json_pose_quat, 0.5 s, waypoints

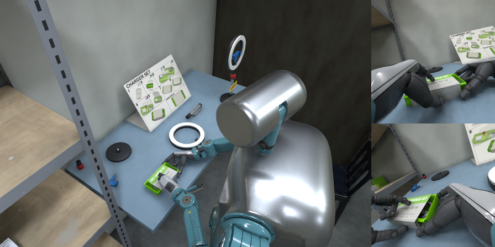R 420 -233 9, 25 89 -39, 96 -27 0, 60, tips 16 -3 125, 16 100 126, 6 45 63. L 412 -165 29, 38 -60 -70, -87 3 -50, 31, tips 15 -15 124, 15 -78 125, 7 -44 74. Base. Camera 71 495 1037, 26 -70 -67, -94 -33 -1
{"right": {"position": [0.420, -0.233, 0.009], "rotation": [0.333, -0.663, -0.504, -0.442], "gripper": 0.060, "thumb": [0.016, -0.003, 0.125], "index": [0.016, 0.100, 0.126], "middle": [0.006, 0.045, 0.063]}, "left": {"position": [0.412, -0.165, 0.029], "rotation": [0.046, 0.579, -0.718, 0.383], "gripper": 0.031, "thumb": [0.015, -0.015, 0.124], "index": [0.015, -0.078, 0.125], "middle": [0.007, -0.044, 0.074]}, "base": [0.000, 0.000, 0.000]}

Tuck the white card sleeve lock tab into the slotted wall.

{"right": {"position": [0.420, -0.232, 0.008], "rotation": [0.332, -0.662, -0.508, -0.441], "gripper": 0.045, "thumb": [0.012, 0.005, 0.126], "index": [0.017, 0.089, 0.128]}, "left": {"position": [0.414, -0.164, 0.025], "rotation": [0.073, 0.596, -0.716, 0.357], "gripper": 0.029, "thumb": [0.014, -0.017, 0.124], "index": [0.015, -0.079, 0.125], "middle": [0.006, -0.044, 0.074]}}
